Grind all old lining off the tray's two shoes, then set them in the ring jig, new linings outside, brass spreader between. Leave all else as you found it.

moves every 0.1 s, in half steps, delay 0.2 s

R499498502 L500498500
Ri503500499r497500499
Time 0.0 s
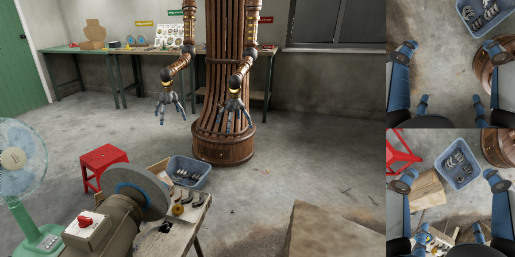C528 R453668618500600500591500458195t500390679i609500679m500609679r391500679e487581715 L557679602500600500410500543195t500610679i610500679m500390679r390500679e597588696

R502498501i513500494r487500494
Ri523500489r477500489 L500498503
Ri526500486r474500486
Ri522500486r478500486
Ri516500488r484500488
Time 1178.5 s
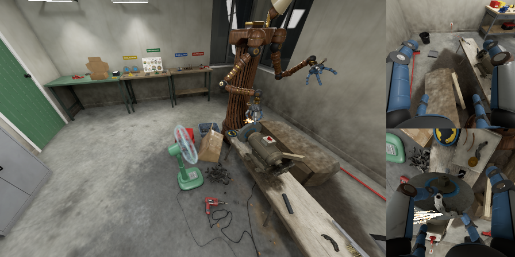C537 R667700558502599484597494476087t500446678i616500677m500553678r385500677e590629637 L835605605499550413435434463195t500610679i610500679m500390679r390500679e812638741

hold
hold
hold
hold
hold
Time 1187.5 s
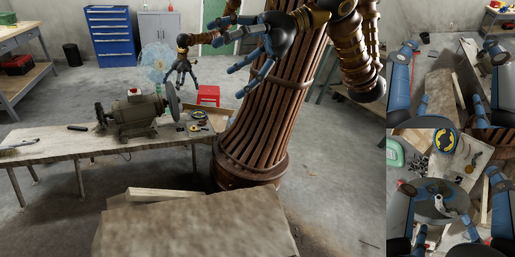C537 R483641552501600503481503402087t500447678i616500677m500554678r385500677e552571625 L523543386413550503464434566195t500610679i610500679m500390679r390500679e660576407

hold
R501500497502500499500t500530489m500459483
R501500497
hold
hold
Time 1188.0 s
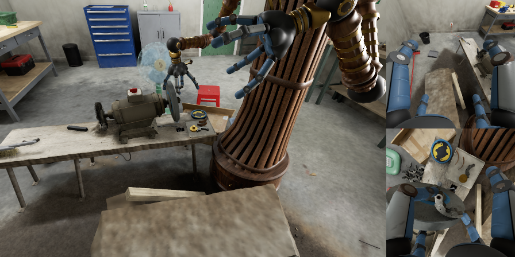C537 R484643550513599507485509401087t500447678i616500677m500554679r385500677e545574619 L524543386413550503464434566195t500610679i610500679m500390679r390500679e660576407

hold
hold
hold
hold
hold
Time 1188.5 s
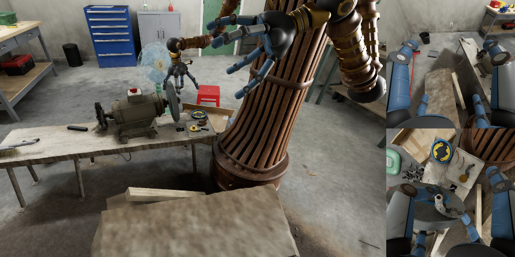C537 R484643550513599507485509401087t500447678i616500677m500554679r385500677e545574619 L523543386413550503464434566195t500610679i610500679m500390679r390500679e660576407

hold
hold
R492502495
R487502492
R487502494
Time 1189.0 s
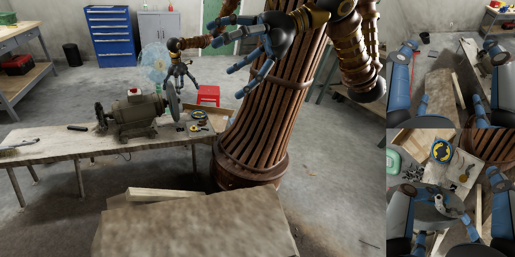C537 R483643549513599507485509401087t500447678i616500677m500554679r385500677e544574618 L523543386413550503464434566195t500610679i610500679m500390679r390500679e660576407

R490502495
hold
hold
Rt500518494m500477491
Rt500510498m500491499
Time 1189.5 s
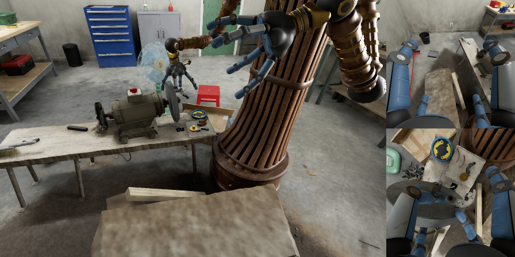C537 R481643549513599507485509401020t500476668i616500677m500516663r385500677e543574617 L523543386413550503464434566195t500610679i610500679m500390679r390500679e660576407

Rt500484511i530500480m500522516r469500481
Rt500485511m500520516
Rt500493509m500516512
Rt500479508m500503504
Rt500434501m500497501
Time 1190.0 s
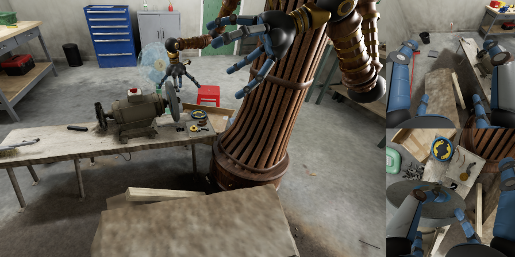C537 R481643549513599507485509401043t500467678i643500660m500530678r357500660e543574617 L523543386413550503464434566195t500610679i610500679m500390679r390500679e660576407

R504502499t500436498m500496500
R513500502t500462494i501500500m500495500
R518500502t500498496m500495500
Rt500513499m500495500
Rt500513500m500495500
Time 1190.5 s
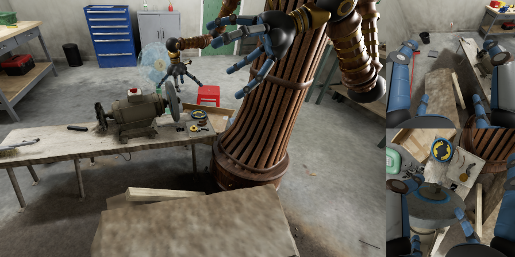C537 R483643549513599507485509401097t500408679i647500657m500526679r354500658e545574619 L523543386413550503464434566195t500610679i610500679m500390679r390500679e660576407

R499502498t500511500m500494500
Rt500507500m500494500
Rt500506500m500494500
Rt500505500m500494500
Rt500505500m500494499
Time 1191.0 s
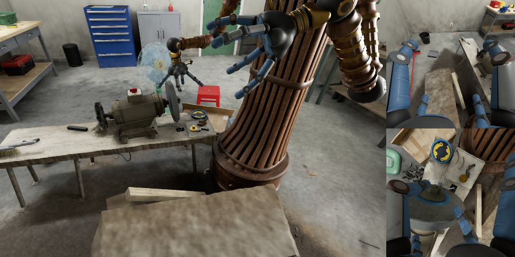C537 R484643550513599507485509401073t500425679i646500657m500518679r354500658e545574619 L523543386413550503464434566195t500610679i610500679m500390679r390500679e660576407

Rt500505500m500494499
Rt500505500m500494499
Rt500505500m500495500
Rt500505500m500495500
Rt500505500m500496500
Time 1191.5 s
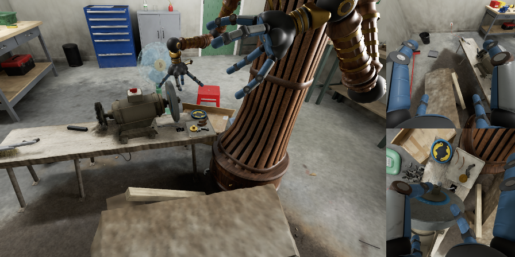C537 R484643550513599507485509401058t500432679i646500657m500510679r354500658e545574619 L523543386413550503464434566195t500610679i610500679m500390679r390500679e660576407

Rt500505500
Rt500505500
Rt500505500
Rt500505500
Rt500505500
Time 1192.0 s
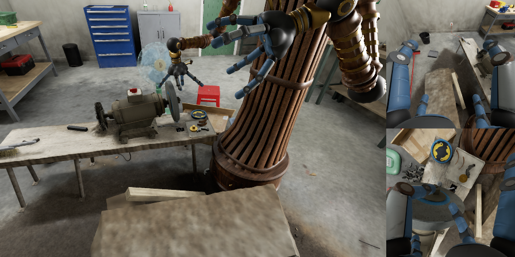C537 R484643549513599507485509401047t500440679i646500657m500506679r354500658e545574619 L523543386413550503464434566195t500610679i610500679m500390679r390500679e660576407

Rt500505500
Rt500505500
Rt500505500
Rt500505500
Rt500505500
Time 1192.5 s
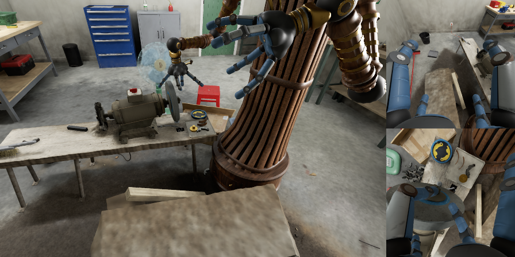C537 R484643549513599507485509401039t500447679i646500657m500506679r354500658e545574619 L523543386413550503464434566195t500610679i610500679m500390679r390500679e660576407

Rt500505500
Rt500505500
Rt500505500
Rt500505500
Rt500506500
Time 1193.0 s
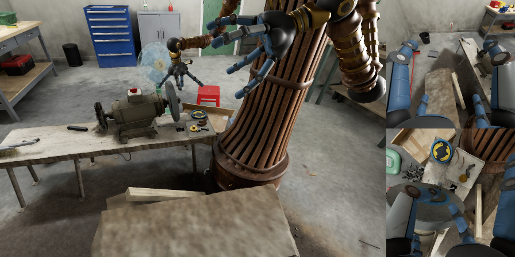C537 R484643549513599507485509401031t500455679i646500657m500506679r354500658e545574619 L523543386413550503464434566195t500610679i610500679m500390679r390500679e660576407

Rt500506500
Rt500506500
Rt500506500
Rt500506500
Rt500506500
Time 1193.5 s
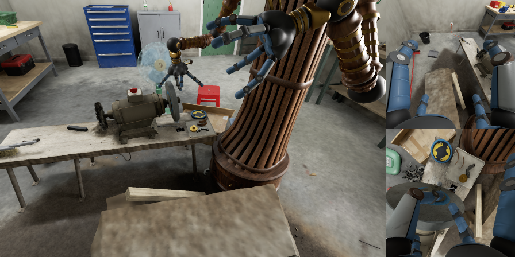C537 R484643549513599507485509401022t500464679i646500657m500506679r354500658e545574619 L523543386413550503464434566195t500610679i610500679m500390679r390500679e660576407

Rt500506500
Rt500506500
Rt500506500
Rt500506500
Rt500506500
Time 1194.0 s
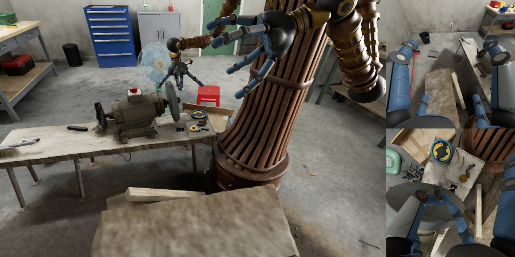C537 R484643549513599507485509401012t500474679i646500657m500506679r354500658e545574619 L523543386413550503464434566195t500610679i610500679m500390679r390500679e660576407

Rt500506500
Rt500506500
Rt500506500
Rt500506500
Rt500506500
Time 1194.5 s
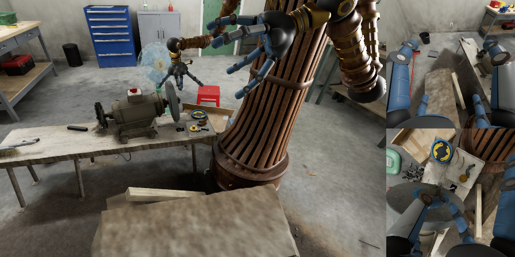C537 R484643550513599507485509401004t500482679i646500657m500506679r354500658e545574619 L523543386413550503464434566195t500610679i610500679m500390679r390500679e660576407

R501488497499500503500t500500499m500509500
R504454499495500508500t500493500m500515500
R509426501493500515500t500492500m500514500
R511416502493500515500
R511430500494500513500
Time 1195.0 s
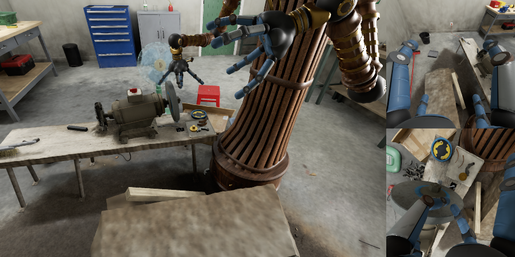C537 R484633550506600503485504401016t500481679i646500658m500517678r354500658e548572623 L523543386413550503464434566195t500610679i610500679m500390679r390500679e660576407

R504464499496500508500
hold
L499504496
R499502498
hold
